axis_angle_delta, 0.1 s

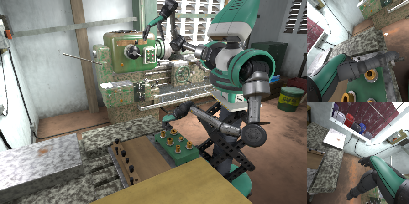R 455 -202 587, 0 0 -100, 100 0 0, 96, tips 15 -12 123, 21 106 124, 4 106 125, -13 107 122, -28 104 102. L 392 73 84, 0 0 -100, -74 67 0, 7, tips 119 -11 57, 20 -32 98, 6 -35 96, -9 -34 98, -21 -38 55. Base. Camera 581 959 683, -9 -90 -42, -99 10 -1

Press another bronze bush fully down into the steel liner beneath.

right position: 0.1 0.0 -0.1; rotation: 0.25 0.96 -0.15 0.1
left position: 2.6 1.0 -0.3; rotation: 0.00 0.01 1.00 1.5; gripper: 0.7; index: 0.0 0.0 -0.1; middle: 0.1 -0.1 0.1; ring: 0.0 0.0 0.0; little: 0.0 0.0 0.0
base: 0.0 0.0 0.0
